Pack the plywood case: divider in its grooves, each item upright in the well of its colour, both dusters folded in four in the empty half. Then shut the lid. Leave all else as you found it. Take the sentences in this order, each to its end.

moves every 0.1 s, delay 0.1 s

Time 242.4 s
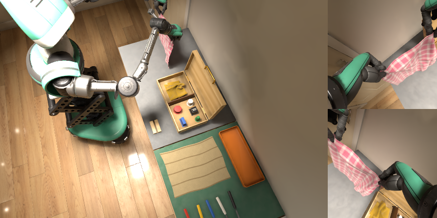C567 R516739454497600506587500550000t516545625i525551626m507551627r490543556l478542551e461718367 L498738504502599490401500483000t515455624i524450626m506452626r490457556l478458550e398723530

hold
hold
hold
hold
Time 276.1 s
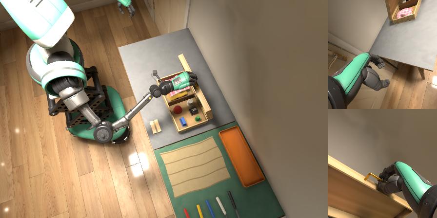C567 R539743391573562528558422522000t516541623i523552624m506549624r490540563l479539557e425755323 L441762529500600500406500534044t515483624i524424625m507424625r490460566l478461560e336717547

R462521483r500500497l500500498
R464525484501501499500t500506498i499497499l500500498
R466529485r500501497l500501498
R469532486500500499500l500501498
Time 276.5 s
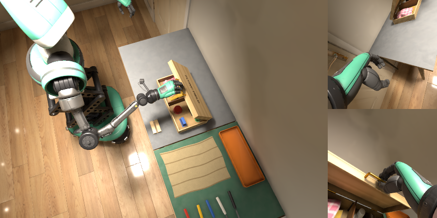C567 R522751385574560529556420522000t516540624i523551624m507548625r490540560l479540554e406761318 L441762529500600500406500534044t515483624i524424625m507424625r490460566l478461560e336717547

R472535488500500499500r500501498
R475538489r500501498l500501499
R478539491500500499500l500501499
R483537493r499501499
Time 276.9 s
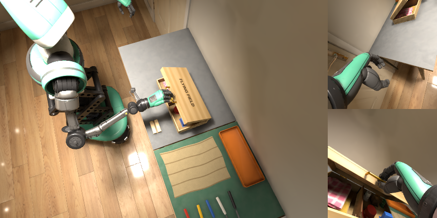C567 R509766380575559529555419521000t516541623i523551624m507548625r490541557l478541552e386768321 L441762529500600500406500534044t515483624i524424625m507424625r490460566l478461560e336717547

R488533495501500499500r499502499
R491527497
R494522498
R496518499
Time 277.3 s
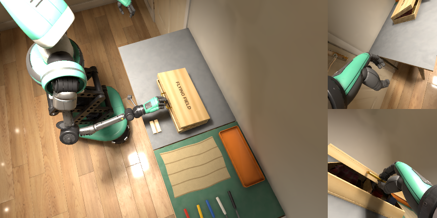C567 R503781377576558530554418521000t516541623i523551624m507548625r490543556l478542551e376773328 L441762529500600500406500534044t515483624i524424625m507424625r490460566l478461560e336717547

R497514499
R498510499500500500500
R498507500
R499505500
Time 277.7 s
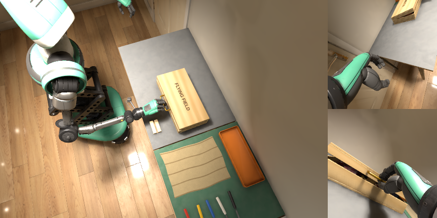C567 R502787376576557530554418521000t516541623i523551624m507548625r490543556l478542551e374774331 L441762529500600500406500534044t515483624i524424625m507424625r490460566l478461560e336717547

R499504500
R499503500
R500503500
R500502500
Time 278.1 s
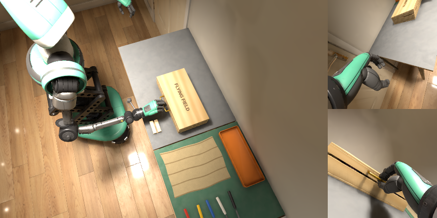C567 R502790376576557530554418521000t516541623i523551624m507548625r490543556l478542551e373775332 L441762528500600500406500534044t515483624i524424625m507424625r490460566l478461560e336717547

R499502500
R499503500
R499503500
R499503500
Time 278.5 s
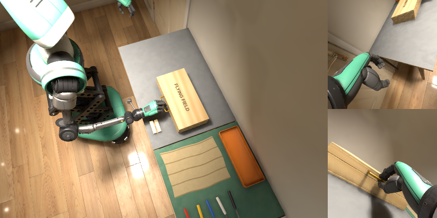C567 R502791376576557530554418521000t516541623i523551624m507548625r490543556l478542551e373775332 L441762528500600500406500534044t515483624i524424625m507424625r490460566l478461560e336717547

R500503499
R500502499
hold
hold
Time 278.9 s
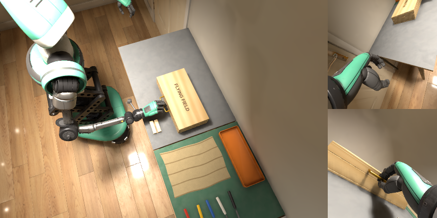C567 R502792376576557530554418521000t516541623i523552625m507548625r490543556l478542551e373775333 L441762529500600500406500534044t515483624i524424625m507424625r490460566l478461560e336717547

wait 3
Rt500501500i500501500m500502500r500499502l500500501
R500499500t499494501i501507501m500510501r500498507l501499503
Rt499489501i501510501m501513501r500499506l501498507
Ri500509500m500512500r500499504l500499504
Rr500500502
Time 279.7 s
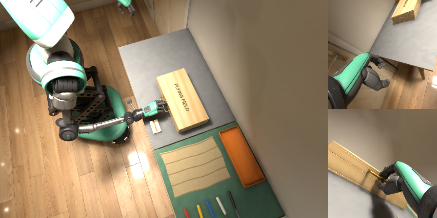C567 R502792376576558530554418521011t515534624i524560626m507559626r490541562l479540556e373775333 L441762528500600500406500534044t515483624i524424625m507424625r490460566l478461560e336717547

Rr500500502l500500502
Rr500500502
Rr500500502
hold
R499499499r500499501l501499501
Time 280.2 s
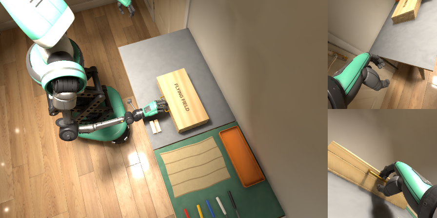C567 R502792376576557530554418521018t515530624i524563625m507564625r490541565l478540559e373775333 L441762529500600500406500534044t515483624i524424625m507424625r490460566l478461560e336717547

R498498499
R498498499r500499501
R497497498
R494495498t500498500i500502500m500502500
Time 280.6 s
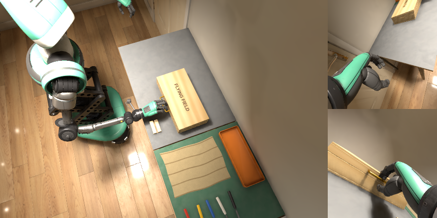C567 R501791376576557530554418521018t515530624i524563625m507564625r490540566l479539559e372775332 L441762529500600500406500534044t515483624i524424625m507424625r490460566l478461560e336717547

R490493496
R488489493500500501500t500496500i500504500m500503500
R491480488498500504500t500492500i500508500m500508500
R496472483497501508500t500489500i500511500m500511500
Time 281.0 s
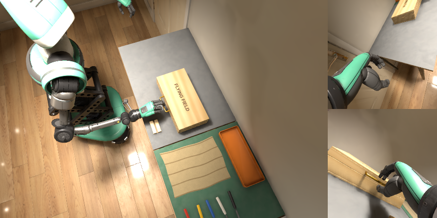C567 R497787374575559529555419521024t515527624i524567625m507567625r490540566l479539560e369772330 L441762529500600500406500534044t515483624i524424625m507424625r490460566l478461560e336717547

R500467480496501511500
R502466480495500512500
R503470484496500510500
R502478489497501507500
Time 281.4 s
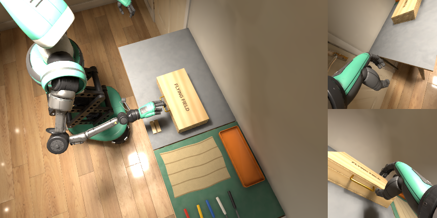C567 R496774366565572525567430526044t515518624i524576625m507577625r490540566l479539560e373754311 L441762528500600500406500534044t515483624i524424625m507424625r490460566l478461560e336717547

R501488495498501504500
hold
hold
hold
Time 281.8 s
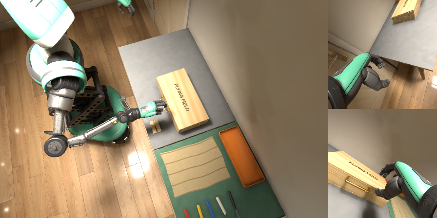C567 R497770364561576523571435527044t515517624i524577625m507577625r490540566l479539560e376744305 L441762529500600500406500534044t515483624i524424625m507424625r490460566l478461560e336717547

hold
hold
hold
hold
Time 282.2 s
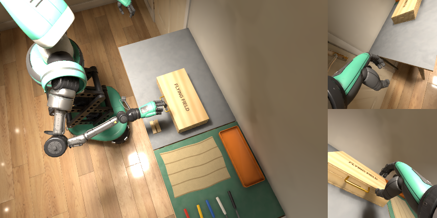C567 R497770364561576523571435526044t515517624i524577625m507577625r490540566l479539560e376744305 L441762529500600500406500534044t515483624i524424625m507424625r490460566l478461560e336717547

hold
hold
hold
hold
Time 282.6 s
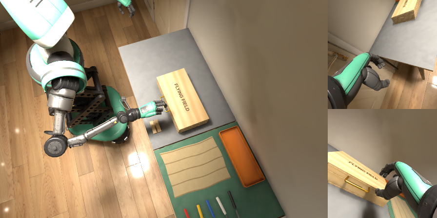C567 R497770364561576523571435526044t515517624i524577625m507577625r490540566l479539560e376744305 L441762529500600500406500534044t515483624i524424625m507424625r490460566l478461560e336717547

done
